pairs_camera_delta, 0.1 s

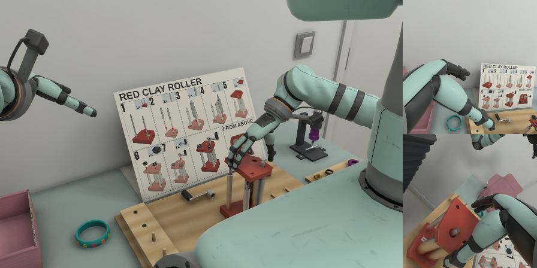R 116 64 807, -14 91 39, -84 10 -53, 81, tips 13 -15 100, 18 94 101, 3 94 103. L -196 -50 556, 63 25 74, 65 36 -67, 81, tips 13 10 103, 18 -89 104, 3 -90 105. Base. Camera 614, 0 -88 -48

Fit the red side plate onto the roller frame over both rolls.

R: position x=-1 y=+9 z=+4 rotation rx=+0.1 ry=+0.0 rz=+0.0 thumb thumb_x=+0 thumb_y=+3 thumb_z=+2 index index_x=+0 index_y=-4 index_z=+2 middle middle_x=+0 middle_y=-5 middle_z=+2 | L: position x=+0 y=+0 z=+0 rotation rx=+0.0 ry=+0.0 rz=+0.0 thumb thumb_x=+0 thumb_y=+0 thumb_z=+0 index index_x=+0 index_y=+0 index_z=+0 middle middle_x=+0 middle_y=+0 middle_z=+0 | base forward=+0 left=+0 turn_left=+0.0
